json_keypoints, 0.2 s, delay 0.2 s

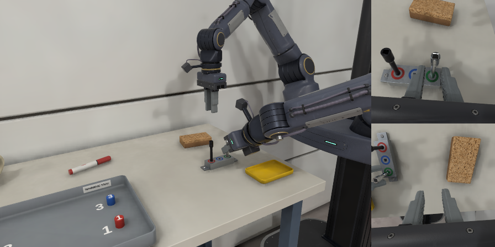R 495 -175 152, 0 0 -100, 0 -100 0, 26. L 510 -48 52, 0 -79 -62, -100 0 0, 24. Camera 954 542 382, -42 -85 -32, -89 46 -4
{"right": {"points": [495.0, -175.1, 272.5, 495.2, -151.9, 152.5, 495.2, -198.1, 152.5]}, "left": {"points": [510.1, 46.3, 126.6, 487.8, -48.0, 52.5, 532.1, -47.9, 52.3]}}

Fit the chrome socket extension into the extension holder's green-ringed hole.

{"right": {"points": [494.8, -175.1, 272.5, 495.1, -151.9, 152.6, 495.1, -198.0, 152.5]}, "left": {"points": [509.8, 88.6, 174.5, 487.6, -5.9, 100.7, 531.9, -5.8, 100.5]}}
